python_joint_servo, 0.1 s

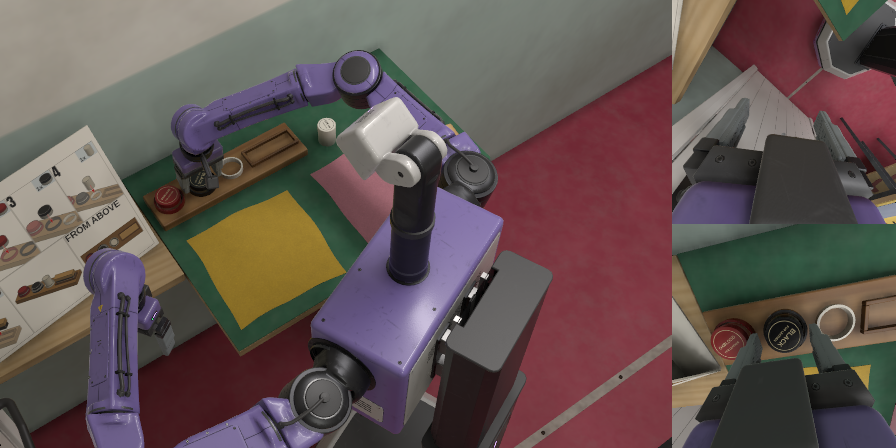R joints 101 23 66 72 -61 -84 95, 633 -141 877, 18 -8 -98, -39 -92 0, 69. L joints 112 68 81 119 -37 -119 13, 429 262 1004, 0 0 -100, -98 -20 0, 94. Torso joints 706. Base. Camera -259 653 2368, 32 -47 -82, -84 -54 -2
right.servo_j([1.764, 0.397, 1.144, 1.260, -1.061, -1.459, 1.663])
right.gripper.move(0.069)
left.servo_j([1.955, 1.183, 1.421, 2.078, -0.645, -2.070, 0.225])
left.gripper.move(0.094)
torso.move(0.706)
base.move(0.000, 0.000, 0.000)

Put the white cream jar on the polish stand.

right.servo_j([1.843, 0.437, 1.180, 1.302, -0.986, -1.564, 1.689])
left.servo_j([1.957, 1.184, 1.421, 2.079, -0.643, -2.072, 0.227])
